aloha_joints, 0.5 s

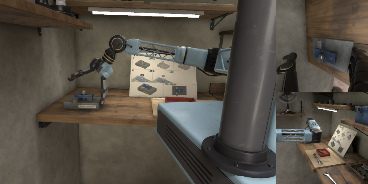R joints 25 95 97 96 88 -62 -4, 762 403 92, 16 56 -81, -21 -79 -58, 152, tips 0 -93 176, 30 99 174, 0 100 174, -30 101 173. Torso joints 537. Base. Camera -251 380 326, 94 -23 -24, -23 -97 4
[0.429, 1.658, 1.696, 1.684, 1.528, -1.090, -0.064, 1.00, 0.000, -0.093, 0.176, 0.030, 0.099, 0.174, 0.000, 0.100, 0.174, -0.030, 0.101, 0.173, 0.537, 0.000, 0.000, 0.000]

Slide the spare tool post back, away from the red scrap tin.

[0.369, 1.684, 1.691, 1.657, 1.459, -0.989, 0.016, 0.92, 0.000, -0.092, 0.175, 0.030, 0.064, 0.186, 0.000, 0.055, 0.187, -0.030, 0.044, 0.186, 0.538, 0.000, 0.000, 0.001]
